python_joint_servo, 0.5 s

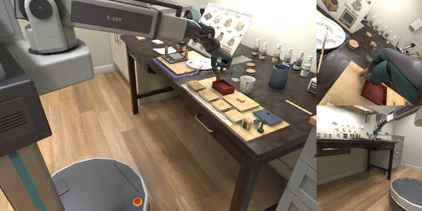R joints 20 75 91 5 -39 -7, 679 -206 823, 0 0 -100, 96 -27 0, 0, tips 15 39 122, 15 64 122, 7 33 77, -8 29 68, -17 31 60. Torso joints 667. Base. Camera -150 -777 1267, 53 65 -54, 77 -64 -2
arm.servo_j([0.353, 1.315, 0.091, 0.082, -0.672, -0.125])
arm.gripper.move(0.000)
arm.move_thumb(0.015, 0.039, 0.122)
arm.move_index(0.015, 0.064, 0.122)
arm.move_middle(0.007, 0.033, 0.077)
arm.move_ring(-0.008, 0.029, 0.068)
arm.move_little(-0.017, 0.031, 0.060)
torso.move(0.667)
base.move(0.000, 0.000, 0.000)

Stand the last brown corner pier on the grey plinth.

arm.servo_j([0.156, 1.347, 0.062, -0.103, -0.707, 0.175])
arm.gripper.move(0.001)
arm.move_thumb(0.016, 0.050, 0.117)
arm.move_index(0.017, 0.053, 0.120)
arm.move_middle(0.007, 0.032, 0.072)
arm.move_ring(-0.009, 0.029, 0.064)
arm.move_little(-0.016, 0.031, 0.059)
